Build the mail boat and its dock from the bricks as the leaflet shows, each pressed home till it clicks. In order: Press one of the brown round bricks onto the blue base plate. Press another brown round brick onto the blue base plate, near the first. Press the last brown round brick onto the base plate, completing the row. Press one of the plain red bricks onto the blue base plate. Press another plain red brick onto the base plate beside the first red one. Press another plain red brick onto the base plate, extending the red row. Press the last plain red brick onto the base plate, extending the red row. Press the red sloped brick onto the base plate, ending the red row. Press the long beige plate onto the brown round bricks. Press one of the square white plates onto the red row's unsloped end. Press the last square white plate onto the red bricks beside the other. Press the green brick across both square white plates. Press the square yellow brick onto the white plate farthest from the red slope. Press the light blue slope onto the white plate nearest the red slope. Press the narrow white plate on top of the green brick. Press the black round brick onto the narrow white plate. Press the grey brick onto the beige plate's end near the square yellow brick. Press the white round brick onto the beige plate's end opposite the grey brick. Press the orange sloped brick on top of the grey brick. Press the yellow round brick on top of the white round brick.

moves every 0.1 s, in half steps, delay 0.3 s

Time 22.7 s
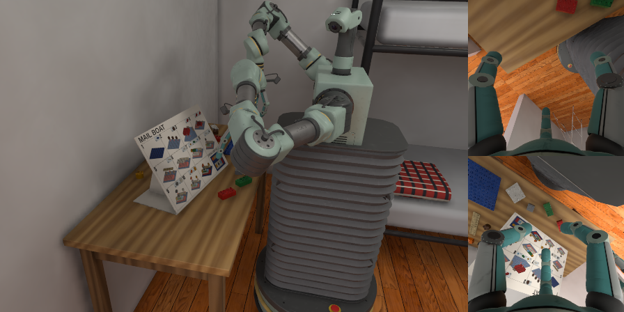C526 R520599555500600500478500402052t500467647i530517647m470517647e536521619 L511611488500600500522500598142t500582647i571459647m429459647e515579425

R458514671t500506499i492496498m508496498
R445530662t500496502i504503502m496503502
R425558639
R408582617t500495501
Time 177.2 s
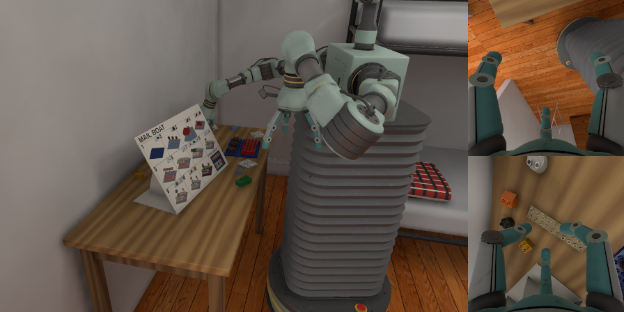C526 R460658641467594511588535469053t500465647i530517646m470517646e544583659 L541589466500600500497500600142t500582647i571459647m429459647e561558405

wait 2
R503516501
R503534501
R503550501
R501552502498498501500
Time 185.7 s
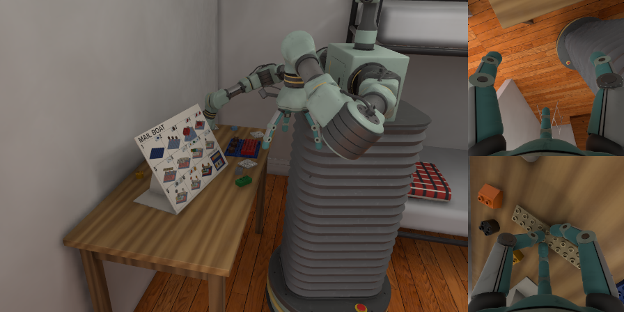C526 R460671641466594510589535472018t500489642i519505645m480506645e543589655 L541589466500600500497500600142t500582647i571459647m429459647e561558405

R538432493494534494500e506460522
R552440489493546493500e505460520
R558452488493554493500
R560468487496558493500
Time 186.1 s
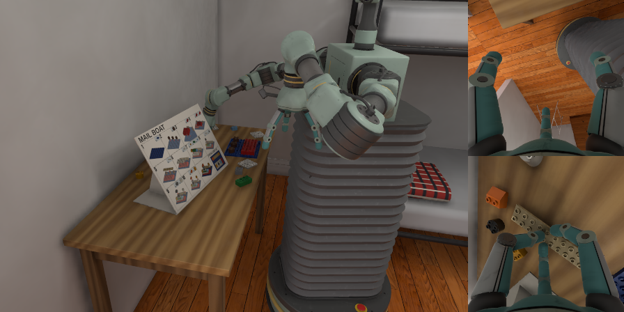C526 R461666641467594511588535469018t500489642i519505645m480506645e544587657 L541589466500600500497500600142t500582647i571459647m429459647e561558405

R561478489496558493500
R561486489499558494500
R563490488499558494500
R560492487500558496500
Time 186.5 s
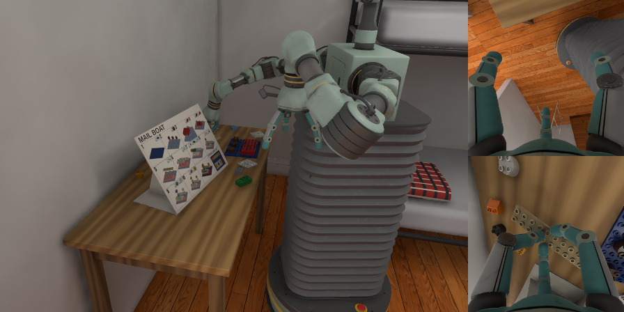C526 R469658640474595515578530446018t500489642i519505645m480506645e545581661 L541589466500600500497500600142t500582647i571459647m429459647e561558405

R561492489501560497500
R561494489502560499500
R563496488503560498500
R563498488504558500500
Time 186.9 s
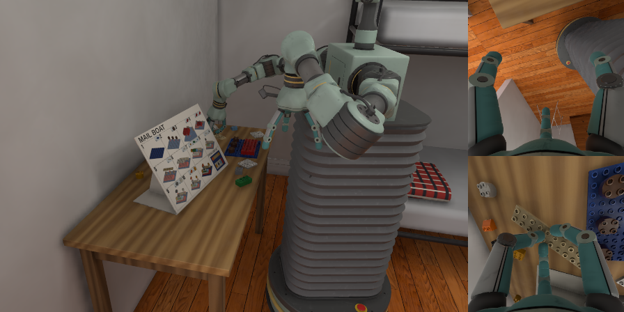C526 R479656638482596521558528424018t500489642i519505645m480506645e546579662 L541589466500600500497500600142t500582647i571459647m429459647e561558405

R560498487504558500500
R560502487507558500500
R560504487508558502500
R560512487508556502500
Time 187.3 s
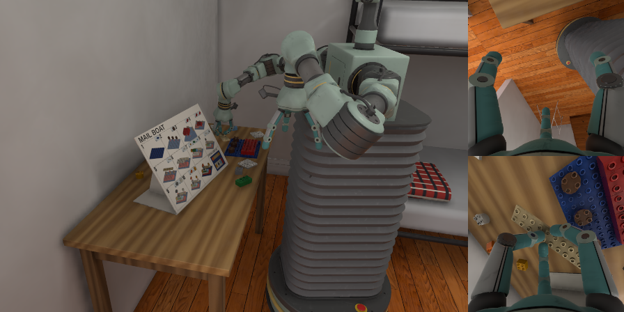C526 R489656636491596527531529409018t500489642i519505645m480506645e547578663 L541589466500600500497500600142t500582647i571459647m429459647e561558405

R557520489508552502500
R542526493508540502500
R529528494505526501500
R515520498
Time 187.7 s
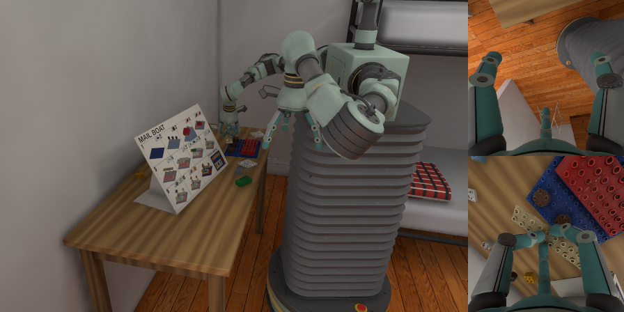C526 R498657634499595532502532405018t500489642i519505645m480506645e546577662 L541589466500600500497500600142t500582647i571459647m429459647e561558405

R506512499
R503504501500502500500
hold
hold
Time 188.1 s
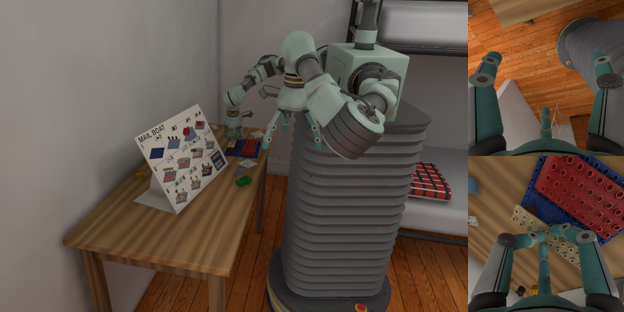C526 R504661633505593535485536408018t500489642i519505645m480506645e545579661 L541589466500600500497500600142t500582647i571459647m429459647e561558405

R502498499
hold
hold
hold
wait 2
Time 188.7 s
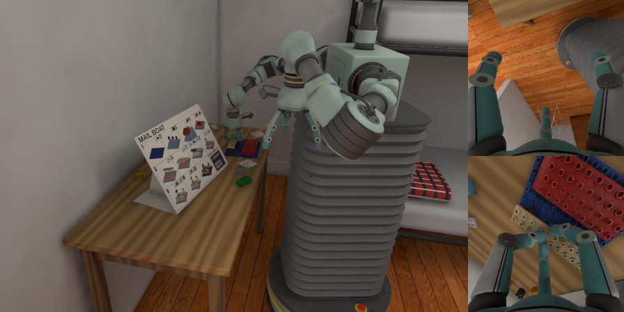C526 R504662633505593535484536408018t500489642i519505645m480506645e545580661 L541589466500600500497500600142t500582647i571459647m429459647e561558405

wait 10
R502502503497500499500
R502506503
R503508505496500500500
R501510502
hold
hold
hold
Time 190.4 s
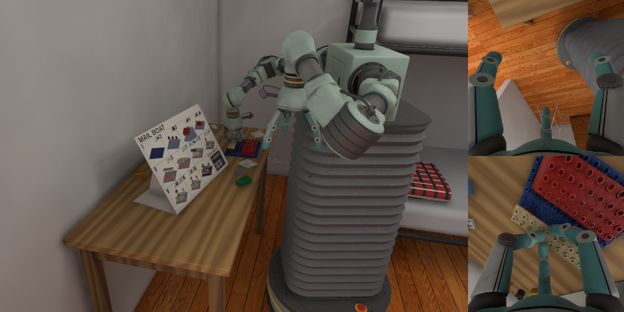C526 R504663633505594534484534407018t500489642i519505645m480506645e545580661 L541589466500600500497500600142t500582647i571459647m429459647e561558405

R503500501
hold
hold
hold
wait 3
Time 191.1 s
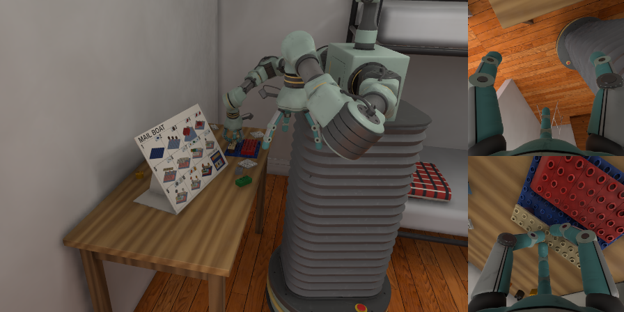C526 R504664634505594533484534407018t500489642i519504645m480505645e546581661 L541589466500600500497500600142t500582647i571459647m429459647e561558405

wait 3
R504510502
R505520501
R507528503
R509536506
R510538508
R510538508
R510534508t500497501i489504498m511504498
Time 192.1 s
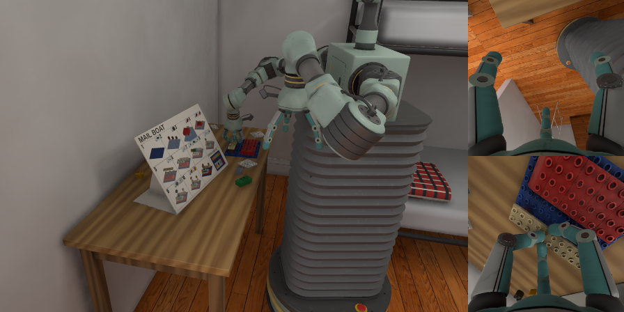C526 R504665633504594533484533407018t500489642i520501644m480502643e546581661 L541589466500600500497500600142t500582647i571459647m429459647e561558405

Rt500494503i493507500m507507500
R511532510i494507501m506507501
hold
hold
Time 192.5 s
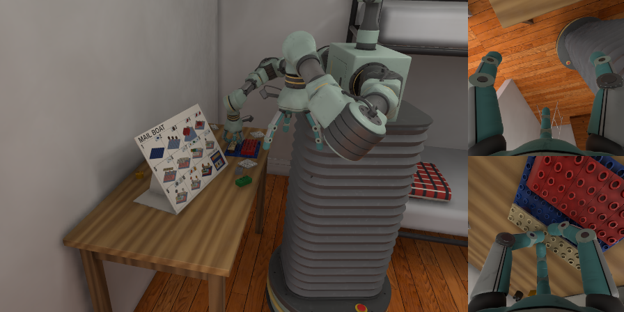C526 R504666633503594534484534407018t500488641i520500643m480501643e546583660 L541589465500600500497500600142t500582647i571459647m429459647e561558405

Ri491502498m509503498
R508518505t500495505i490501497m510501497
R504496502t500496505i488501497m511501497
R501486502t500498503i494500499m506500499
R503484501t500500499i500500501m500500501
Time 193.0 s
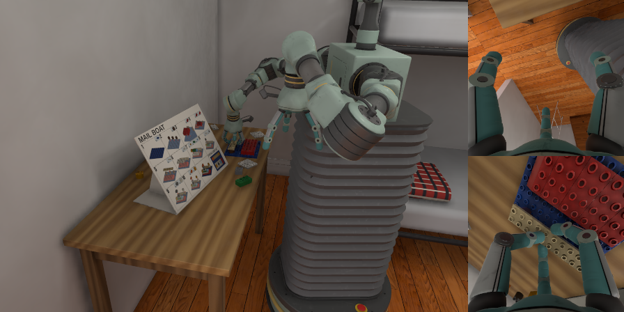C526 R504666633504594534484535408021t500489639i521505645m479505645e546583660 L541589466500600500497500600142t500582647i571459647m429459647e560558405

R502486499t500499498i501500500m499501500
R502488496t500498498i502501499m498501499
Rt500496500i503502499m497502499
R502494496t500491503i505505500m496505500
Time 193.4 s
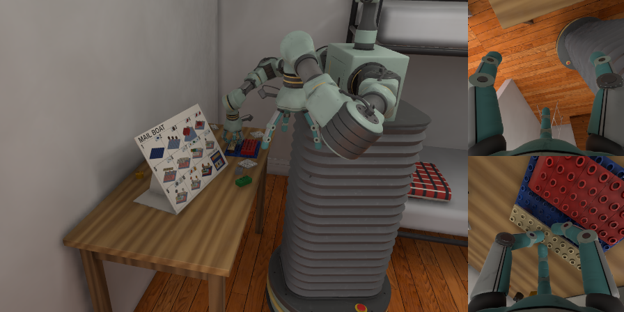C526 R504665634505594533484534407023t500489640i523506646m478506646e545582661 L540589466500600500497500600142t500582647i571459647m429459647e561558405

R501494497t500488505i503507501m497506501
R501494497t500488505i502507501m498506501
R501492497t500491504m499505501
R501488497
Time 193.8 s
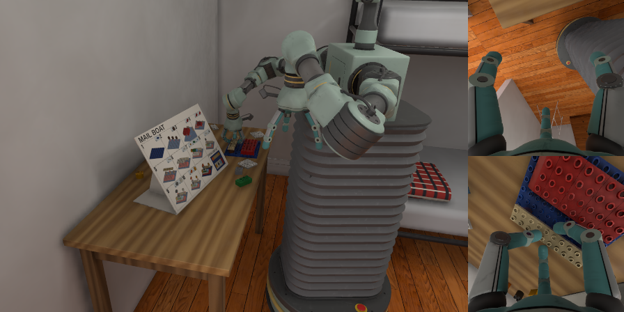C526 R504664633505594533484534407033t500482641i526509646m474509645e545581661 L541589466500600500497500600142t500582647i571459647m429459647e561558405

R502486499t500497501i500502500
R502486499
R503490501
hold
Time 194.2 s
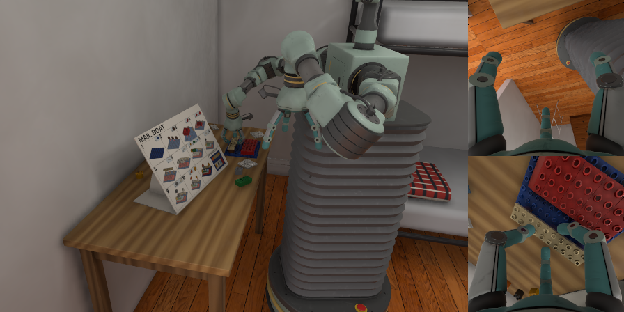C526 R504663633505594533484534407044t500471646i527514646m473515646e545581661 L541589466500600500497500600142t500582647i571459647m429459647e561558405

hold
hold
R505478492498504501500t500491500i508504500m492505500
R509460480497508502500t500482500i515509500m485509500
R520448453491520505500t500483500i515509500m485509500
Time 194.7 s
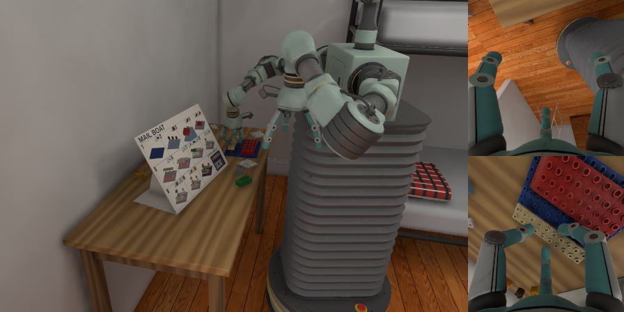C526 R504662633505594533484534407045t500470646i527515646m473515646e545580661 L541589466500600500497500600142t500582647i571459647m429459647e561558405

R531452425486532511500
R539466403482540513500t500496500
R544478391480546512500
R546488388478548511500
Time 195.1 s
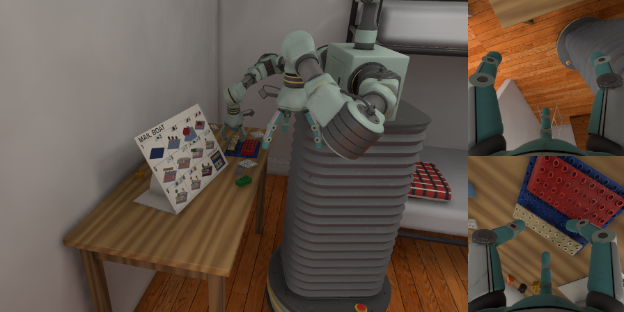C526 R505657629505595531478531407078t500452646i540523647m460523647e545578662 L541589466500600500497500600142t500582647i571459647m429459647e561558405

R545492386477548509500
R546498388477548509500
R545504393478546506500
R540512408480540505500
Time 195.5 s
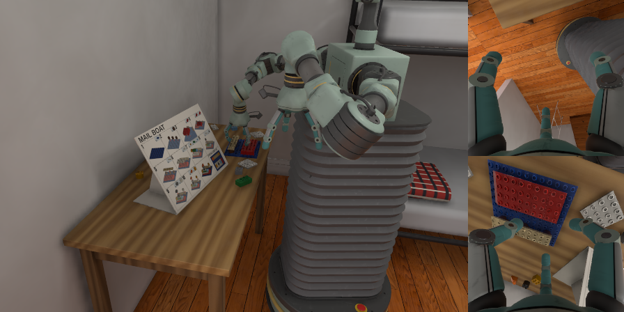C526 R512654612504598519454519413083t500450646i543525646m457525647e543576660 L541589466500600500497500600142t500582647i571459647m429459647e561558405

R533520424483534503500
R523528449489524502500
R513528468494514501500
R508522486
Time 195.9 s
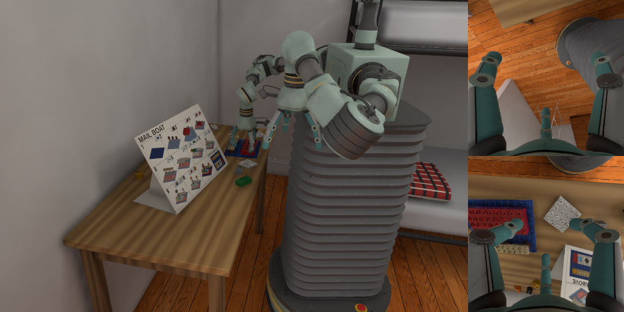C526 R518655595504600507434508425083t500450646i543525646m457525647e539578655 L541589466500600500497500600142t500582647i571459647m429459647e561558405

hold
hold
hold
hold
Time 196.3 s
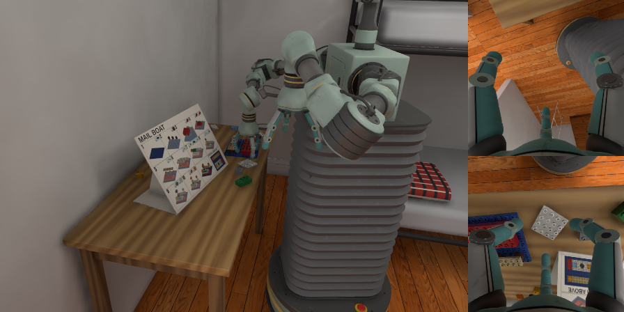C526 R520659589503600503428505431083t500450646i543525646m457525647e537582653 L541589466500600500497500600142t500582647i571459647m429459647e561558405

hold
hold
R501498502
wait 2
R501516502498500501500
R501534502
R501550502
R501552502
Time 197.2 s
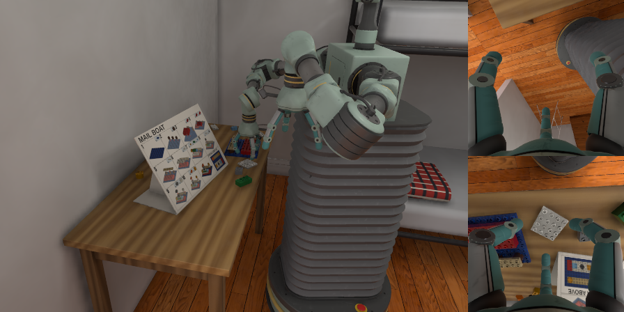C526 R520659589503600503428505430083t500450646i543525646m457525647e538583653 L541589466500600500497500600142t500582647i571459647m429459647e561558405

R501546502
R501534502
R503520501
hold
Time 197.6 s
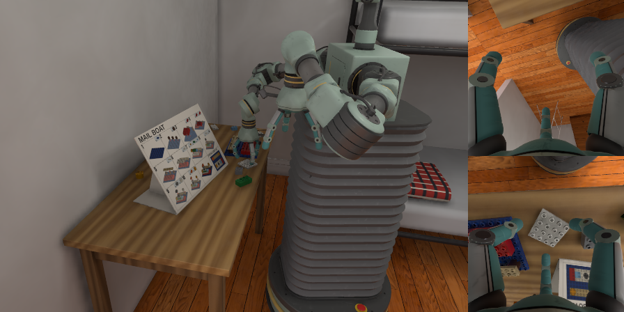C526 R520667589503600503428504430083t500450646i543525646m457525647e539587652 L541589466500600500497500600142t500582647i571459647m429459647e561558405

hold
Rt500504500i496498500m504498500
Rt500512500i490494500m510494500
Rt500512500i490494500m510494500
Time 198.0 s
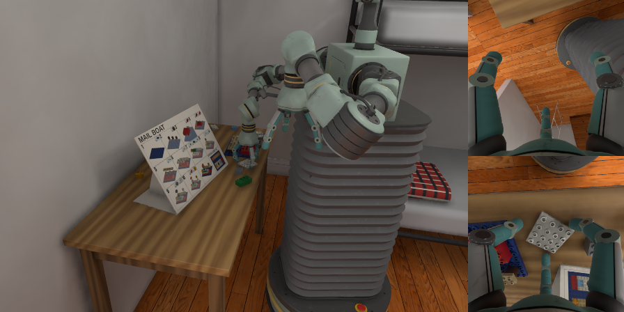C526 R520671589503600503428504430083t500450646i543525646m457525647e540590651 L541589466500600500497500600142t500582647i571459647m429459647e561558405

Rt500512500i490494500m510494500
Rt500512500i501500500m500501500
Rt500503500i498499500m502500500
R501500502t500503499i492496498m509496498
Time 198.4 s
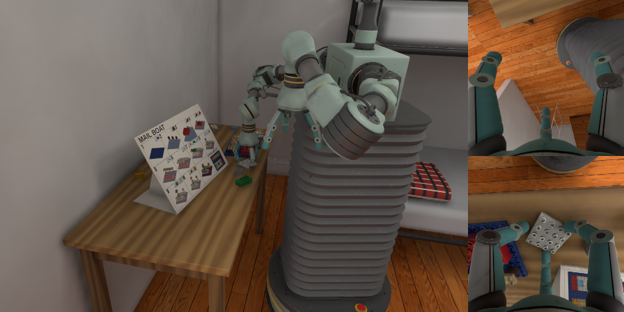C526 R520671589503600503428504430064t500462647i535520647m465520647e540590651 L541589466500600500497500600142t500582647i571459647m429459647e561558405

Rt500506497i485492496m515492496
Rt500511496i480489494m520489494
hold
hold
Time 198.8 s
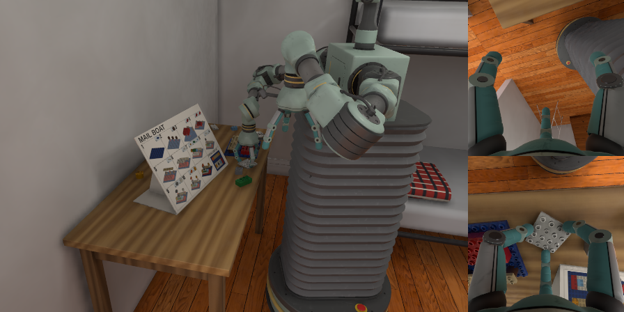C526 R520670589503600503428504430056t500469646i535518646m466518647e540590651 L541589466500600500497500600142t500582647i571459647m429459647e561558405

hold
R503496501
R503490501
R502474503
R501456506500496500500
R503432524500486500500
R502418546500472500500
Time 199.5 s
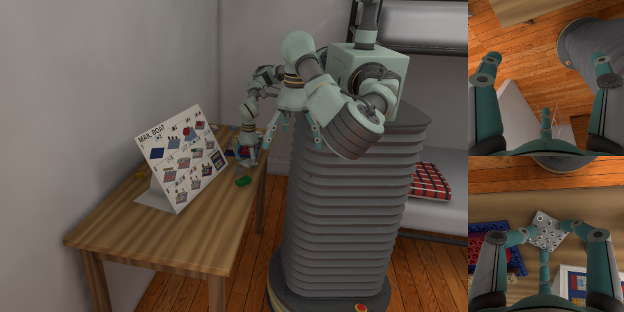C526 R520670589503600503428504430051t500474644i534515646m466515647e539590651 L541589466500600500497500600142t500582647i571459647m429459647e561558405

R506424579498452501500
R507442604498436501500
R509470614500430500500
R508492610500432500500
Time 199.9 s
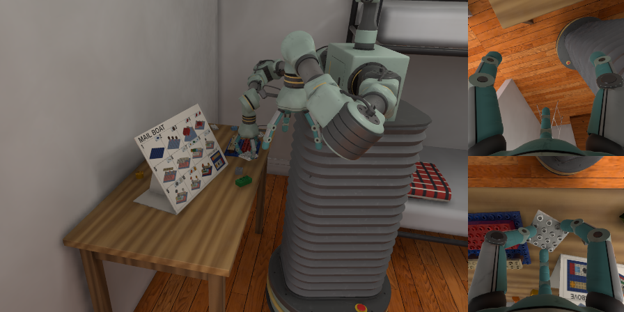C526 R520660593503600503434504425051t500474644i534515646m466515647e540584655 L541589466500600500497500600142t500582647i571459647m429459647e561558405

R507510592502442499500
R505524574502454499500
R504528549503468501500
R503528528
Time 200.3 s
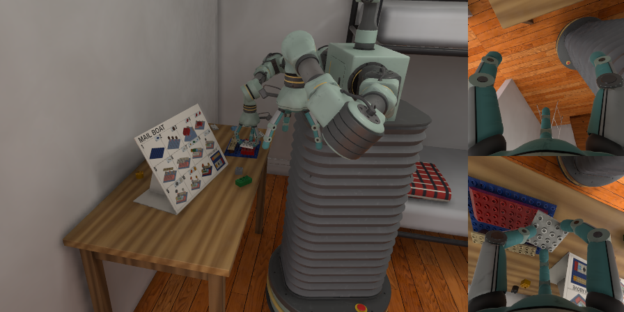C526 R521655610501600503465503406051t500474644i534515646m466515647e552578667 L541589466500600500497500600142t500582647i571459647m429459647e561558405

R503520512501492502500
R502512503
hold
hold
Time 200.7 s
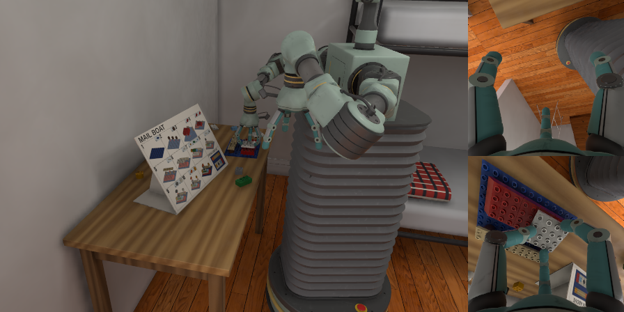C526 R521660618501600504482504402051t500474644i534515646m466515647e558578671 L541589466500600500497500600142t500582647i571459647m429459647e561558405

R502500499
hold
hold
hold
R501500497499498498500
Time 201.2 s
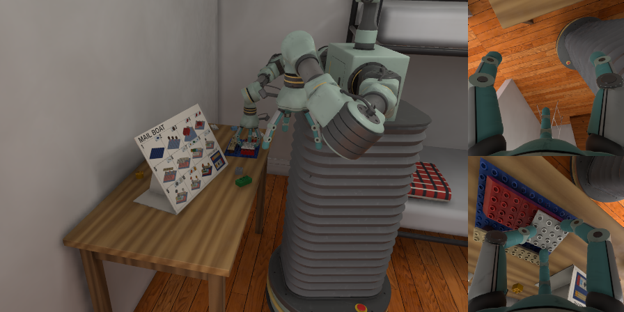C526 R521661618500600504483504402051t500474644i534515646m466515647e559579671 L541589466500600500497500600142t500582647i571459647m429459647e561558405

R500502496
R501504495
R501504497
R502504499
R502504499
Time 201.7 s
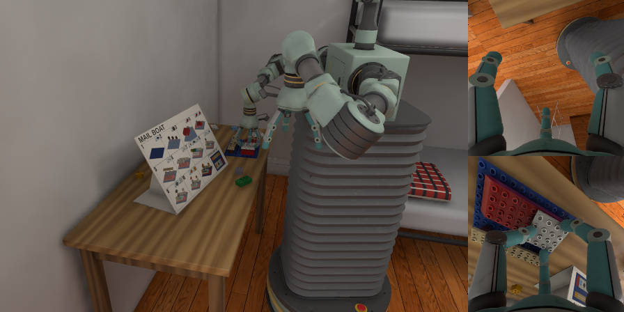C526 R521662618501600504483504401051t500474644i534515646m466515647e558579671 L541589466500600500497500600142t500582647i571459647m429459647e561558405

hold
hold
hold
hold
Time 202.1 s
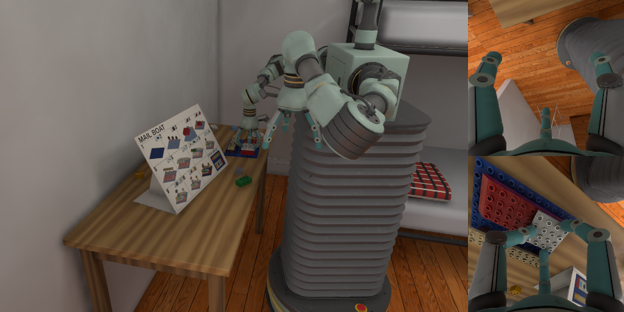C526 R521663618501600504483504401051t500474644i534515646m466515647e558580670 L541589466500600500497500600142t500582647i571459647m429459647e561558405

hold
R502498499500502500500
R501498497
hold
R501500497
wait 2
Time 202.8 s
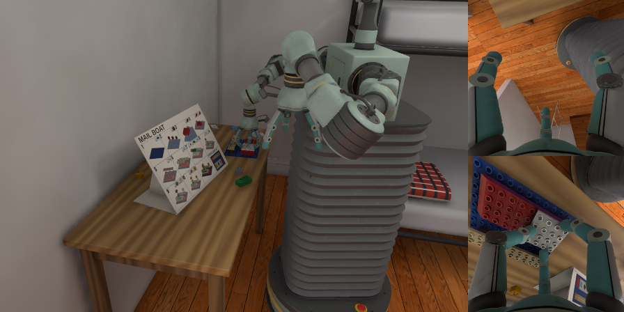C526 R521663617501600503483504402051t500474644i534515646m466515647e558580670 L541589466500600500497500600142t500582647i571459647m429459647e561558405

hold
R504510502
R505520504
R508530505
R509540506
R510544508
R511548510
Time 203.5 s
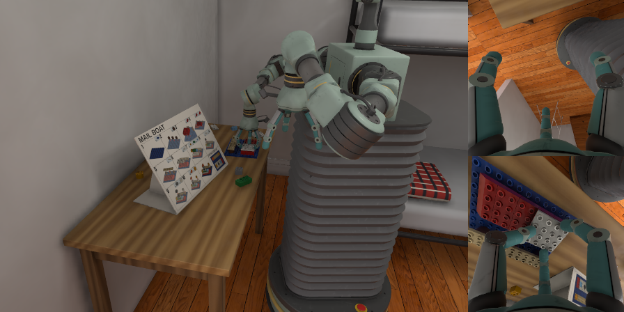C526 R521663617501600503483504402051t500474644i534514646m466515646e558580670 L541589466500600500497500600142t500582647i571459647m429459647e561558405

hold
R511542510
hold
hold
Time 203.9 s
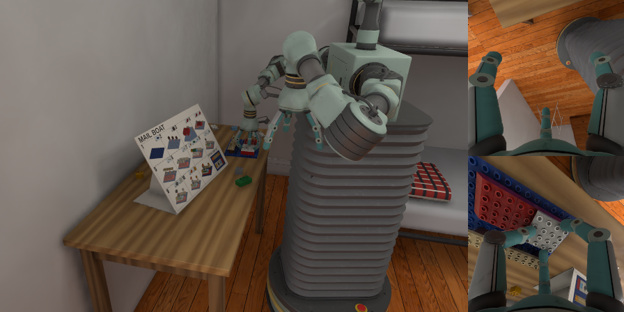C526 R521665617500600503483503402051t500473643i535514646m466514646e558581670 L541589465500600500497500600142t500582647i571459647m429459647e561558405

R505518504
R502500499t500505500i481493496m519493495
R499494498t500499502i487496498m513496498
R499494498t500488503i498503500m502503500
R500494500t500480503i506507501m494507501
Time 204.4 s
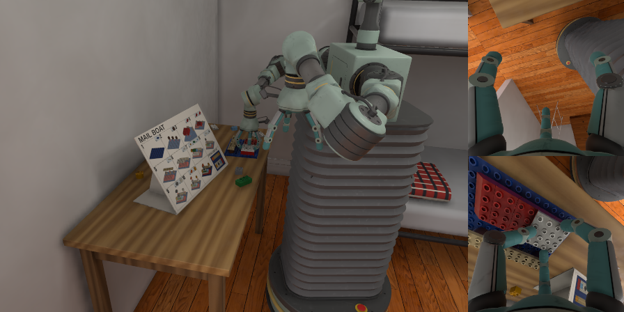C526 R521665617500600503483503402051t500474643i535514646m466515646e558581670 L541590466500600500497500600142t500582647i571459647m429459647e560558405

Rt500480502i508508501m492509501
R503494498i507509500m492509500
R502494499t500497500i503505500m497504500
R502490499i500502500
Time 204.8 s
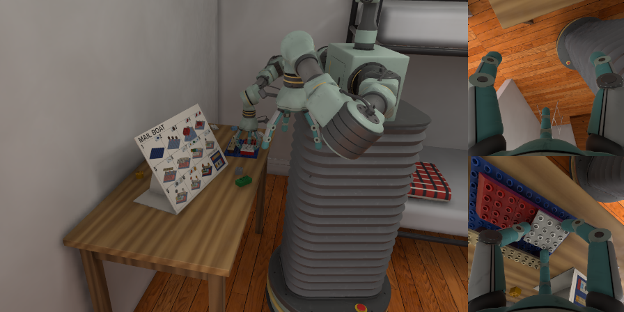C526 R521664617501600504483504402066t500459647i537518647m464518646e557581670 L541589466500600500497500600142t500582647i571459647m429459647e561558405

R501488502i499500500
R503486501
R503488501
hold
